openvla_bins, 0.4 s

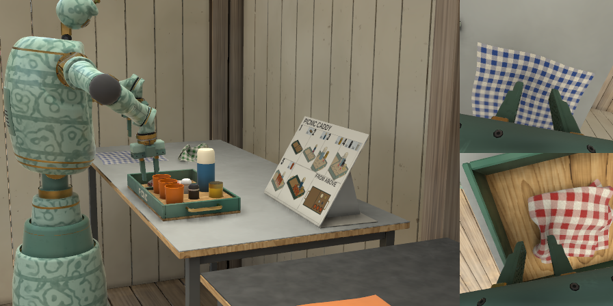R -273 81 2208, 7 97 22, 92 -15 36, 33. L -402 -82 2738, -1 98 18, -92 6 -38, 39. Base. Camera 556, 0 -98 -19

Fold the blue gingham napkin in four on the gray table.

129 83 120 123 126 140 83 128 128 128 128 128 128 91 128 128 128
